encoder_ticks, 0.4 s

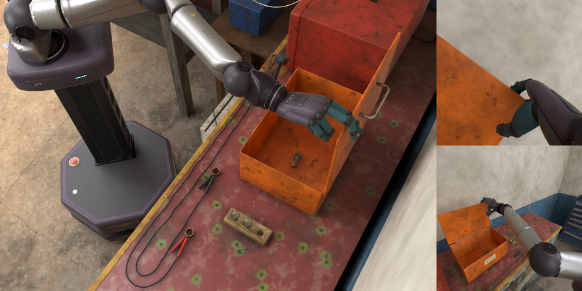R joints -84 85 -88 61 -20 -24 103, 571 660 358, 51 53 -67, 47 49 74, 67, tips 15 9 126, 24 93 126, 6 90 125, -10 40 61, -21 40 55. Torso joints 764. Camera 1017 353 1137, -52 6 -85, 20 98 -5
1096,3010,1052,2742,1817,1776,3222,67,15,9,126,24,93,126,6,90,125,-10,40,61,-21,40,55,764

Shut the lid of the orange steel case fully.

971,2950,1068,2969,1709,1674,3237,61,15,12,126,23,86,126,6,85,125,-10,41,62,-22,40,56,765
